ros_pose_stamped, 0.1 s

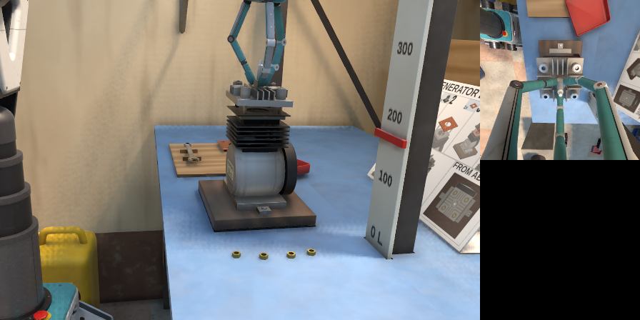R 587 -196 1027, 0 0 -100, 92 -40 0, 13, tips 0 -12 198, 11 7 199, -12 7 199. Camera 443 -1052 1121, 13 95 -29, 99 -12 5
pose: {position: {x: 0.5871, y: -0.1962, z: 1.0271}, orientation: {x: -0.837, y: -0.547, z: 0.001, w: 0.001}}
gripper: {position: 0.0133}
thumb: {thumb_x: 0.0000, thumb_y: -0.0123, thumb_z: 0.1980}
index: {index_x: 0.0112, index_y: 0.0069, index_z: 0.1986}
middle: {middle_x: -0.0117, middle_y: 0.0071, middle_z: 0.1987}

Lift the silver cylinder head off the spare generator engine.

pose: {position: {x: 0.5873, y: -0.1965, z: 1.0517}, orientation: {x: -0.837, y: -0.547, z: 0.001, w: 0.001}}
gripper: {position: 0.0381}
thumb: {thumb_x: 0.0000, thumb_y: 0.0153, thumb_z: 0.1863}
index: {index_x: -0.0258, index_y: -0.0150, index_z: 0.1776}
middle: {middle_x: 0.0262, middle_y: -0.0158, middle_z: 0.1767}
